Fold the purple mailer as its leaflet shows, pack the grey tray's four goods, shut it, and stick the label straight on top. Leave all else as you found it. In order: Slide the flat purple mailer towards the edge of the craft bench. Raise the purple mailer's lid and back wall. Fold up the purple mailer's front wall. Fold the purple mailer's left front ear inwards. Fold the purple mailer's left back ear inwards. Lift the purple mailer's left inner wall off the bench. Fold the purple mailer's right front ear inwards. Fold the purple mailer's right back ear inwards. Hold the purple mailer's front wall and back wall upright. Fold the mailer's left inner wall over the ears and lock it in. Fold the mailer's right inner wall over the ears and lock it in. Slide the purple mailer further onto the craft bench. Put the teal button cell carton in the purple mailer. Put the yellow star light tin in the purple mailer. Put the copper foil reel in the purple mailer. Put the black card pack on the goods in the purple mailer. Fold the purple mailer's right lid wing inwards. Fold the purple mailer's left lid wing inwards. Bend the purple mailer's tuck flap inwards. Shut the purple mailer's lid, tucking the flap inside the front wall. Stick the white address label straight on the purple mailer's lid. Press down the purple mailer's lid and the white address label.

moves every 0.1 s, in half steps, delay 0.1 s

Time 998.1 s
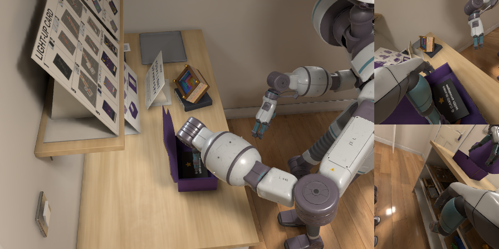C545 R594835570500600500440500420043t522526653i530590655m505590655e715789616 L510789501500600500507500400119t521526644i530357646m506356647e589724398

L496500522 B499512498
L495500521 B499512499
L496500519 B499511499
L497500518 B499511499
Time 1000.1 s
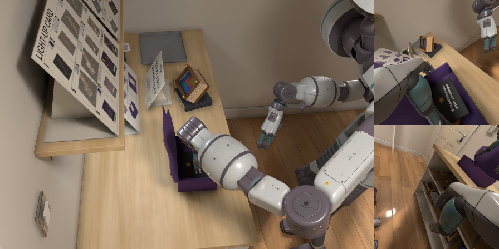C545 R598835552500600500439500421043t522526653i530590655m505590655e719789598 L510789500500600500507500400119t521526644i530357646m506356647e582726390

L500500507 B499504499
B500503500
L499500504 B500503500
L498500503
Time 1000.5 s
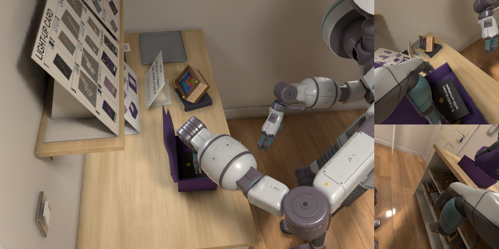C545 R598835551500600500439500421043t522526653i530590655m505590655e720789596 L510789500500600500507500400119t521526644i530357646m506356647e581726389

L499500504 B500502499
hold
L500500503
hold
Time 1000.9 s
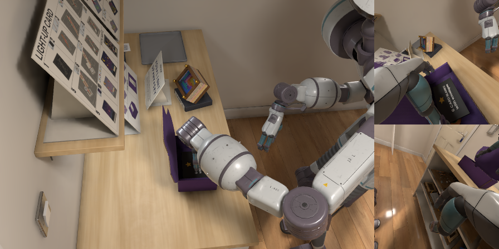C545 R598835550500600500439500421043t522526653i530590655m505590655e720789595 L510789500500600500507500400119t521526644i530357646m506356647e581726389

hold
hold
Le502508501
Le508532506
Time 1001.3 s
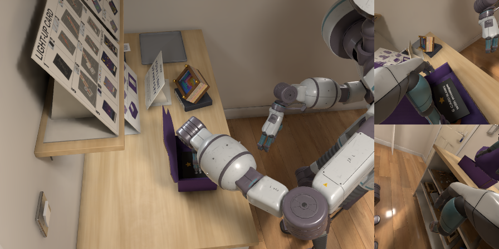C545 R598835550500600500439500421043t522526653i530590655m505590655e720789595 L510789501500600500507500400119t521526644i530357646m506356647e581726389

Le513552512
Le517560517
L499500502e517560520
Le516560522
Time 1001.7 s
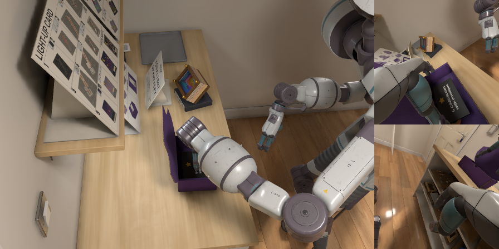C545 R598835550500600500439500421043t522526653i530590655m505590655e720789595 L510789501500600500507500400119t521526644i530357646m506356647e583735391

L502502501e517562525
Le516560529
Le516560532
L499500502e516560536
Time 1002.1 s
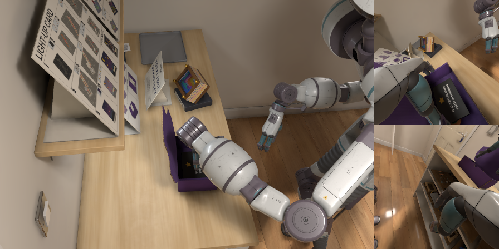C545 R598835550500600500439500421043t522526653i530590655m505590655e720789595 L510789500500600500507500400119t521526644i530357646m506357647e587747396

Le515558538
Le509538529
hold
hold
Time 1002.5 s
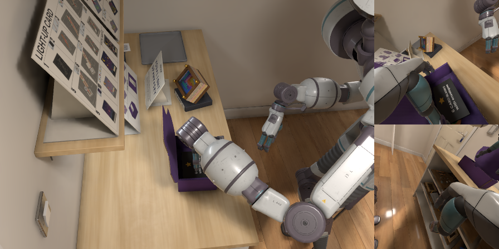C545 R598835550500600500439500421043t522526653i530590655m505590655e720789595 L510789501500600500507500400119t521526644i530357646m506357647e590759402

hold
hold
Re496496526
Re486490567
Re478484595
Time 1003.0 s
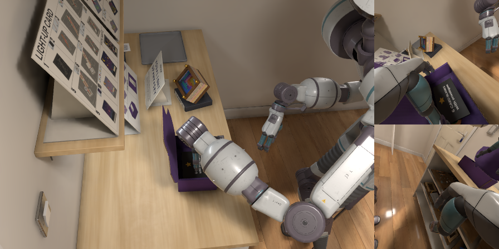C545 R598835550500600500439500421043t522526653i530590655m505590655e720789597 L510789500500600500507500400119t521526644i530357646m506357647e590759403

R500500500e473480602
R501500498e467476600
Re464474597
Re459472594
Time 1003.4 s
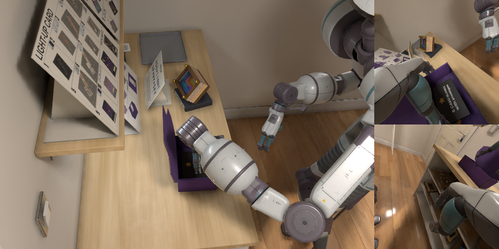C545 R598835550500600500439501421043t522526653i530590655m505590655e714785616 L510789501500600500507500400119t521526644i530357646m506357647e590759403

Re456470591
R502500501e452468586
R503502500e450466582
R503500500498500499500e445466579
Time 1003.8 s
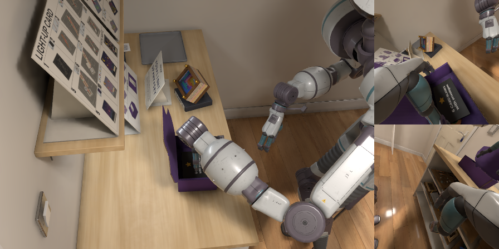C545 R598835550500600501439501421043t522526653i530590655m505590655e705780635 L510789501500600500507500400119t521526644i530357646m506357647e590759403

Re443466575
Re442466569
R500500500e441464564
Re439464560
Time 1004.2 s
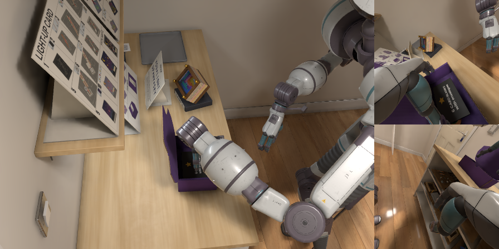C545 R598835550500600501439501421043t522526653i530590655m505590655e694773650 L510789501500600500507500400119t521526644i530357646m506357647e590759403

Re438464554
Re439464550
R500500500e439464547 L500498500
Re439466542
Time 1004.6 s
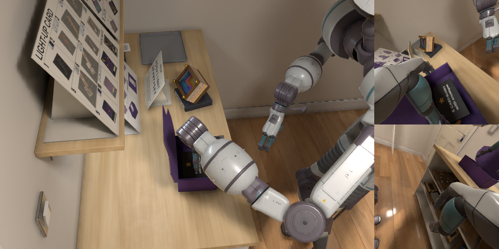C545 R598835550500600501439500421043t522526653i530590655m505590655e681766660 L510789501500600500507500400119t521526644i530357646m506357647e590758403

Re440466538
Re441466534
R502500501e443468530
Re446470527
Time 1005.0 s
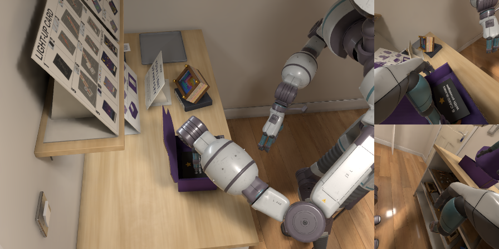C545 R598835550500600500439500421043t522526653i530590655m505590655e669759668 L510789501500600500507500400119t521526644i530357646m506357647e590758403

Re445470524
Re446470520
Re450472518
R502502501e451472516
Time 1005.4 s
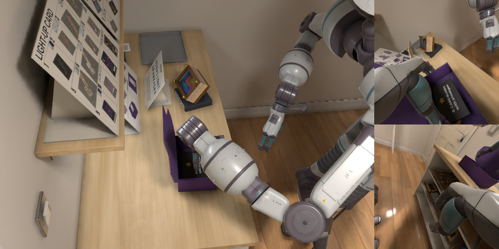C545 R598835550500600500439500421043t522526653i530590655m505590655e658754673 L510789501500600500507500400119t521526644i530357646m506357647e590759403

Re453474513
Re455474511
Re459478509
R500500500500500497500
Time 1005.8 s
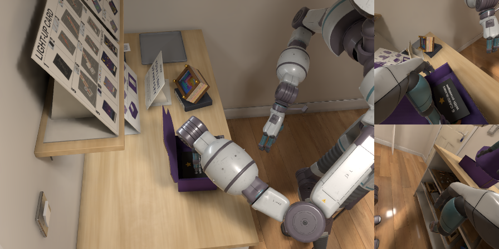C545 R598836550500600500439500421043t522526653i530590655m505590655e649748675 L510789501500600500507500400119t521526644i530357646m506357647e590758403

hold
R500498500
hold
hold
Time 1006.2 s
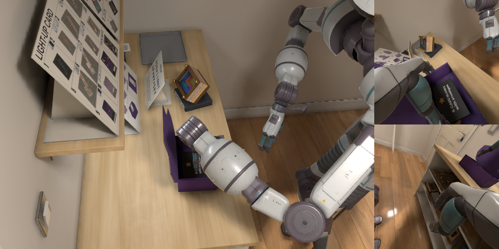C545 R598835550501600500439501421043t522526653i530590655m505590655e645747676 L510789501500600500507500400119t521526644i530357646m506357647e590759403

R479482505503496500500 L501500498500496500500i500501501m500502501
R457462511504492498500t500496500i500504500m500504500 L501500498500490500500t500496502i500505503m500506503
R434442516506488495500t500495500 L502500497503484500500t500493505i500508505m500509505
R421434519509488494500 L504502495503478500500t500490506i500511506m500511506
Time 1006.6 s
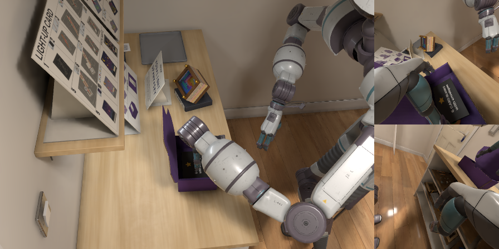C545 R594832551501600501441502419044t522526653i530591655m505590655e642745677 L510788500500600500510500401119t521526645i530359647m506359648e591759402

R413426518509486494500 L506502495503472500500t500491505i500511506m500511505
R414424519509486494500 L506500495503470500500t500493504i500511505m500511503
R413424518509490491500 L509498494504468501500t500493503i500511502m500511501
R411426514505496489500 L508498493504468501500t500491502i500510501m500511500
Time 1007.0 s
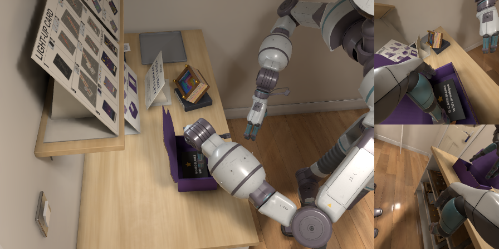C545 R577817555504600508449509415052t522522653i530594655m505594655e629737678 L511789499500600502528501404119t521515651i530371654m506372654e595761399

R406428506499502487500 L508500493503468500500t501489502i500509500m500511500
R404430502496510485500 L508500493503468500500t500490501i500509500m500510500
R404430499495516484500 L506500495503468500500t500490500i500510500m500511500
R404430496493518482500 L506500495504468501500t500490500i500510500m500511500
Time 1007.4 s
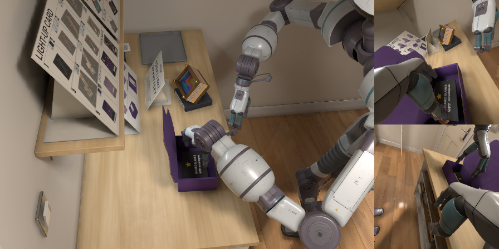C545 R559802557513599508449514415052t522522653i530594655m505594655e618734675 L513788498500600504550503413098t521503654i530384655m506386655e601763396

R400436499491522481500e444500474 L506500495504468501500t500491500i500510500m500511500
R395442498488524479500 L509500494502468501500t500491500i500510500m500511500
R393454501488526476500 L508498493502468501500t500491500i500510500m500505500
R393468504488526476500 L508500496503468500500t500491500i500504500m500505500
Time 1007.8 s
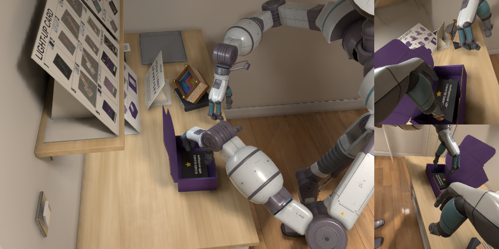C545 R539788556527596498439516422052t522522653i530594655m505594655e606735670 L514788497499600506568505427073t521492654i530397655m506399655e607766395

R395478505488528476500 L506500495503468500500t500491500i500505500m500504500
R399484506488528476500 L506502495503470500500t500502500i500502500m500501500
R401490507489528475500 L506506495502470501500t500498499i500507499m500503499
R401492507489528475500 L505512496502470501500i500502500m500501500
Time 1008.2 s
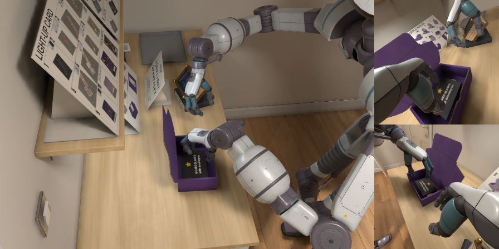C545 R518782557542589483428521433052t522522653i530594655m505594655e596739662 L515788496498600508583506445058t521483654i530404655m506405655e611770396

R400494501488528476500e449510455 L502524501502474501500t500495500
R401496497489528477500e448506452 L498534503500480500500t500499500i500499500
R399502489489528477500e445510443 L495538504498488499500t501492500i500504499m500502500
R400504481489528477500e444512434 L493534502497494500500t500499500i500499500m499500500
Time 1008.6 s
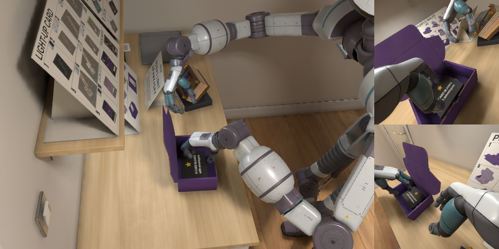C545 R499780557553577465421530446052t522522653i530594655m505594655e585741652 L516793496496600509592507461055t521481653i530406655m506406654e615776399

R401510473488528476500e443510429 L495534504499496502500t500498500
R405512468489528477500 L495534504499496502500m500499500
R427510471492522484500 L495530504499496502500i500499500
R450508481495514489500 L495528504
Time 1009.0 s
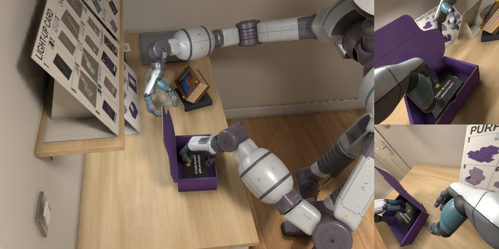C545 R479781551558563448419540458052t522522653i530594655m505594655e572743637 L514800496496600508593507465052t522478653i530406655m505406654e617778401

R476504492498508496500 L498516503
R492500497
hold
hold
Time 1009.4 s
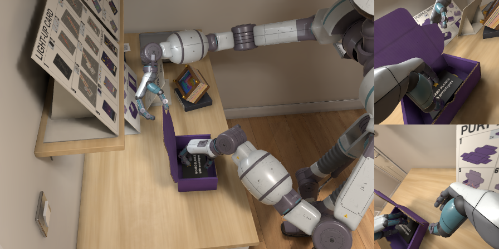C545 R472782548558558443418544462052t522522653i530594655m505594655e568744631 L513803497495600507594507466052t521478653i530406655m506406654e618780403

R500502500
hold
R498502499
hold
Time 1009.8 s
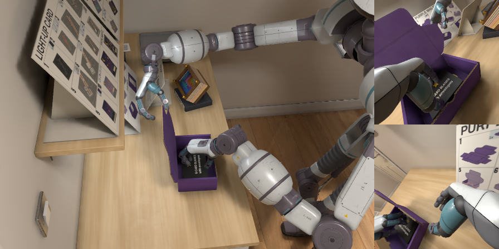C545 R472782548557559443418543463052t522522653i530594655m505594655e569744631 L513803497495600508594507466052t521478653i530406655m506406654e618780403

hold
R499500502 L500500500500498500500
hold
hold
L500506500
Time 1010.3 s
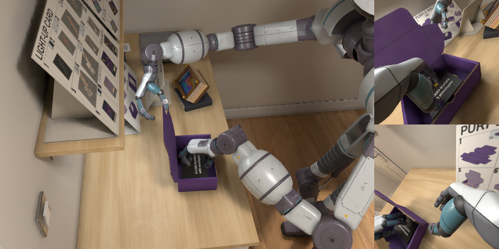C545 R472782548557559443418543463052t522522653i530594655m505594655e568744631 L513803497495600508594507467052t521478653i530406655m506406654e618780403

L500516500
L500522500
L500522500
L500524500
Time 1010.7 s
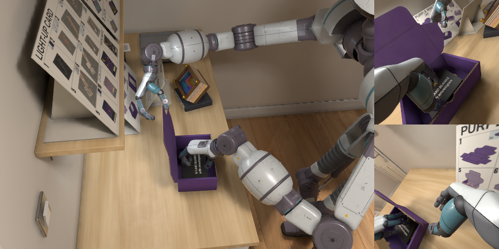C545 R472782548557559443418543463052t522522653i530594655m505594655e568744631 L513804497495600507594507467053t521479653i530406655m506406654e618780403

L500526500
Li500501500
hold
Lt501500501
